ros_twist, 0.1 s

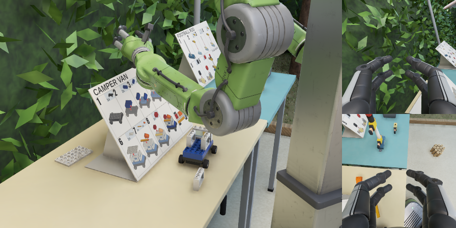R 500 -234 260, 41 -40 -82, -71 -71 0, 32, tips 18 -24 147, 18 24 147, -18 24 147, -18 -24 146. L 586 213 372, 98 -10 17, -3 -92 -38, 29, tips 18 22 147, 18 -23 147, -18 -22 147, -18 23 147. Base. Camera -550 600 629, 83 -39 -40, -42 -91 0

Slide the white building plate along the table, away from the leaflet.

right_twist: {linear: {x: 0.000, y: 0.000, z: 0.000}, angular: {x: 0.00, y: 0.00, z: 0.00}}
right_gripper: {position: 0.032}
right_thumb: {thumb_x: 0.000, thumb_y: 0.000, thumb_z: 0.000}
right_index: {index_x: 0.000, index_y: 0.000, index_z: 0.000}
right_middle: {middle_x: 0.000, middle_y: 0.000, middle_z: 0.000}
right_ring: {ring_x: 0.000, ring_y: 0.000, ring_z: 0.000}
left_twist: {linear: {x: 0.097, y: 0.215, z: 0.044}, angular: {x: 0.04, y: 0.07, z: -0.18}}
left_gripper: {position: 0.029}
left_thumb: {thumb_x: 0.000, thumb_y: 0.000, thumb_z: 0.000}
left_index: {index_x: 0.000, index_y: 0.000, index_z: 0.000}
left_middle: {middle_x: 0.000, middle_y: 0.000, middle_z: 0.000}
left_ring: {ring_x: 0.000, ring_y: 0.000, ring_z: 0.000}
cmd_vel: {linear: {x: 0.000, y: 0.000}, angular: {z: 0.00}}
